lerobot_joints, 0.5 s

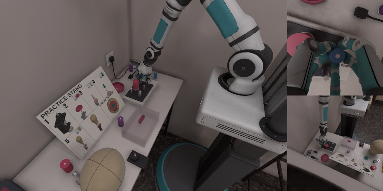R joints 17 44 116 0 -3 107, 587 -165 112, 38 -12 -92, -55 -83 -12, 22, tips 0 -19 147, 20 -7 146, 11 15 146, -11 16 147, -18 -6 146. Torso joints 836. Base. Camera 204 607 772, 30 -65 -70, -90 -44 3
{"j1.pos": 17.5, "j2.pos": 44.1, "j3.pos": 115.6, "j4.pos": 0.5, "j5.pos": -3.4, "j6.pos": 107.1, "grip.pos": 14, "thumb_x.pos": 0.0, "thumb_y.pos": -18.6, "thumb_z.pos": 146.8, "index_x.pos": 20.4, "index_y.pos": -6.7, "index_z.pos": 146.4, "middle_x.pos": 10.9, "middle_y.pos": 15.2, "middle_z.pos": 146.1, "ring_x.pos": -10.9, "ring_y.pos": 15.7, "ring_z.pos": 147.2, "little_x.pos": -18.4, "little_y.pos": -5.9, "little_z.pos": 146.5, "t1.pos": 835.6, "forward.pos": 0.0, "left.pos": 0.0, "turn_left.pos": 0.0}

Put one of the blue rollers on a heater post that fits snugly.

{"j1.pos": 17.5, "j2.pos": 46.0, "j3.pos": 114.8, "j4.pos": 0.7, "j5.pos": -4.6, "j6.pos": 106.8, "grip.pos": 4, "thumb_x.pos": -1.0, "thumb_y.pos": -7.5, "thumb_z.pos": 141.6, "index_x.pos": 8.2, "index_y.pos": -3.3, "index_z.pos": 140.3, "middle_x.pos": 2.1, "middle_y.pos": 1.5, "middle_z.pos": 137.2, "ring_x.pos": -2.5, "ring_y.pos": -1.0, "ring_z.pos": 137.3, "little_x.pos": -3.4, "little_y.pos": 1.9, "little_z.pos": 137.5, "t1.pos": 835.6, "forward.pos": 0.2, "left.pos": 0.0, "turn_left.pos": 0.0}
